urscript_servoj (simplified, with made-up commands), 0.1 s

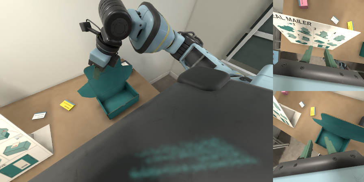R joints 97 38 -60 121 80 -89 40, 447 -87 329, 32 37 -87, 64 -76 -9, 41. L joints 90 78 -50 105 87 -100 23, 448 474 328, 26 -1 -97, -3 -100 0, 40. Torso joints 474. Base. Camera 126 -43 586, 48 -35 -80, -59 -81 0
right: servoj([1.6990, 0.6621, -1.0475, 2.1122, 1.4026, -1.5592, 0.7024])
right: rq_move(161)
left: servoj([1.5672, 1.3651, -0.8649, 1.8351, 1.5102, -1.7415, 0.3947])
left: rq_move(163)
set_torso([0.474])
set_base([0.000, 0.000, 0.0000])

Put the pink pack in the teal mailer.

right: servoj([1.7007, 0.6591, -1.0487, 2.1126, 1.4017, -1.5611, 0.7056])
left: servoj([1.5656, 1.3686, -0.8647, 1.8349, 1.5121, -1.7383, 0.3919])
set_base([-0.002, 0.029, -0.0158])
